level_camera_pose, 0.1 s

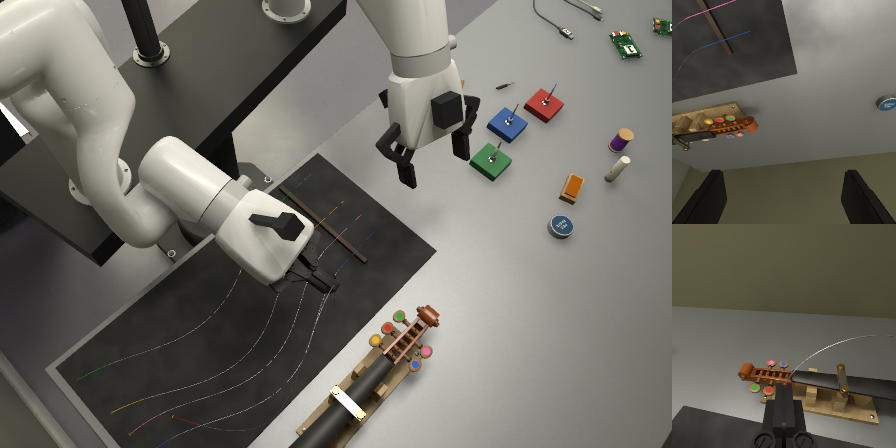R 18 702 288, 81 32 -48, -52 5 -85, 0. L 180 657 454, 26 87 -43, 85 0 52, 89. Camera 890, 5 88 47, 100 -5 0
R504675322581532452448505415000 L545664363526587457585500552089

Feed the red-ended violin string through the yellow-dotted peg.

R505677320584527454451501413000
